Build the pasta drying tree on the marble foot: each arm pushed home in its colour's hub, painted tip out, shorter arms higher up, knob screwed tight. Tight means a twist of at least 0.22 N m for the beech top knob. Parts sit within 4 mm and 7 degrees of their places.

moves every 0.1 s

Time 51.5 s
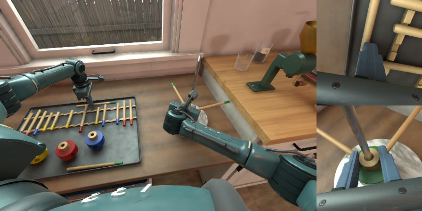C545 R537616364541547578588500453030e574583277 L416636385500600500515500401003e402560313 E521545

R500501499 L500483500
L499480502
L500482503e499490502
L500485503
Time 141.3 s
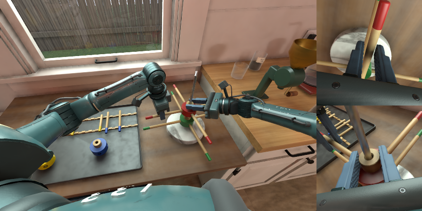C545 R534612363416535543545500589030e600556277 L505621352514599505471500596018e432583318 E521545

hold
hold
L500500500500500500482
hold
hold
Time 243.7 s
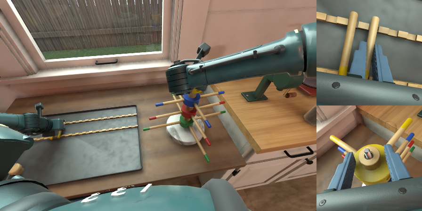C545 R537579364540550577589500454046e570514286 L381652361492585552599500516011e379545287 E521545

R499499500500486500500 L511467499500504500500
R499500501500481500500 L524459499500509500500
R499500501500479500500e525492490 L539460498500513500500
R499500500500479500500 L551465498500517500500
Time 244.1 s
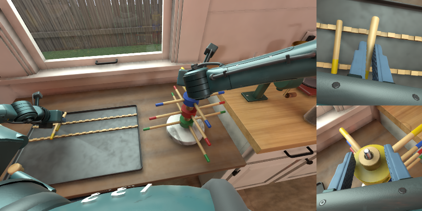C545 R536579364521550584597500476046e580511283 L388637361496585553600500508011e375540276 E521545

R498500500500479500500 L556468498500519500500
R499500501500479500500 L557468498500519500500
R499500501500479500500 L555468498500518499500
R498500500500479500500 L556468498500518499500
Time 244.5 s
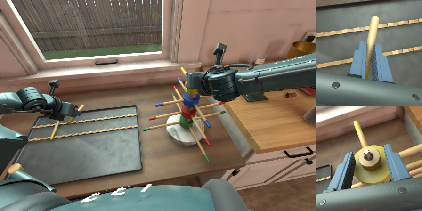C545 R535579364493550587600500508046e591511278 L412623360510585552598501480011e374539273 E521545

R498500499500479500500 L557468497500519500500
R499500500500479500500 L557468497500519500500
R499500499499479500500 L556468497499518500500
R498500499499479500500 L555468497499518500500
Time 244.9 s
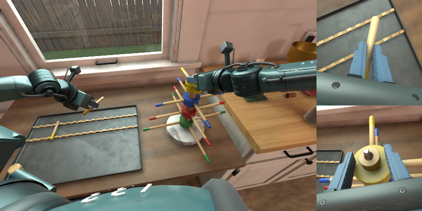C545 R535579364463550578591500542046e599513274 L440607358526585546587501450011e376540279 E521545

R498500499500479500500 L556467497500519499500
R499500499500479501500 L556467497500518499500
R498499499500479501500 L556467496500518500500
R498500499500479500500 L556468496500519500500
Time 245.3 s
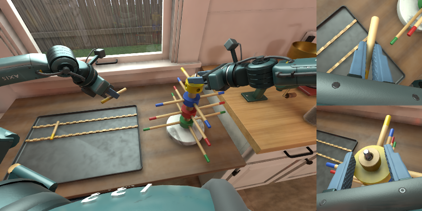C545 R534579363440550563573500569046e602516273 L465592356538585537570500428011e382541293 E521545

R498500499500479500500 L555468496500519500500
R498500499500479500500 L556468496500518499500e529495540
R499500498500484500500e496507505 L557474496500518499500e534492539
R499500498500489500474 L556483496500518500500e538494537
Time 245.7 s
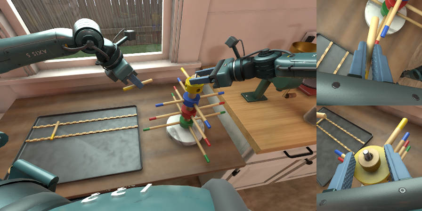C545 R534579363426550545552500585046e601521276 L486580354546585527550500413011e395540310 E521545

R499500499500494500500 L551496496500516500500e537499531
L543508498500513500500e532503523
L532517502500508500500e525506517
L523519505e518507511
